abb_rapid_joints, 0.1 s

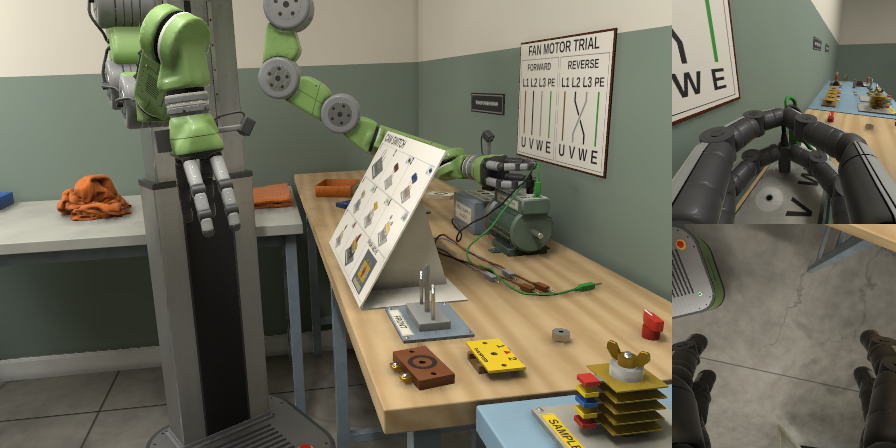R joints 10 -2 69 46 130 140 129, 552 -261 196, 8 6 -99, 98 -20 7, 126, tips 18 -74 147, 18 74 147, -18 74 147, -18 -74 147. L joints 50 -11 56 24 123 -70 -6, 580 462 170, 99 -13 2, -13 -99 -3, 0, tips 18 3 146, 18 -6 146, -18 -9 146, -18 11 145. Torso joints 824. Base. Camera 1321 -586 381, -79 57 -24, 59 81 -4
T_ROB_R: MoveAbsJ [9.6,-1.8,68.7,46.2,130.4,139.9,129.3], vmax, fine, tool0;
T_ROB_R: g_MoveTo 126.1;
T_ROB_R: Set_thumb [18.4,-73.9,146.7];
T_ROB_R: Set_index [18.4,73.7,146.7];
T_ROB_R: Set_middle [-18.4,73.7,146.7];
T_ROB_R: Set_ring [-18.4,-73.7,146.7];
T_ROB_L: MoveAbsJ [49.7,-10.5,56.5,24.1,122.7,-70.0,-6.2], vmax, fine, tool0;
T_ROB_L: g_MoveTo 0.0;
T_ROB_L: Set_thumb [18.5,3.3,145.9];
T_ROB_L: Set_index [18.4,-5.5,145.7];
T_ROB_L: Set_middle [-18.4,-9.5,145.5];
T_ROB_L: Set_ring [-18.4,11.1,145.5];
Set_torso [824.0];
Set_base [0.0,0.0,0.0];

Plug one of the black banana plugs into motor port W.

T_ROB_R: MoveAbsJ [9.2,-1.0,68.2,45.7,130.3,139.8,129.6], vmax, fine, tool0;
T_ROB_R: Set_ring [-18.4,-73.6,146.7];
T_ROB_L: MoveAbsJ [49.5,-8.2,53.2,22.6,123.2,-69.9,-7.9], vmax, fine, tool0;
T_ROB_L: Set_thumb [18.3,-33.9,115.4];
T_ROB_L: Set_index [18.4,43.2,99.9];
T_ROB_L: Set_middle [-18.4,39.3,102.7];
T_ROB_L: Set_ring [-18.4,-38.4,103.2];
Set_torso [823.1];
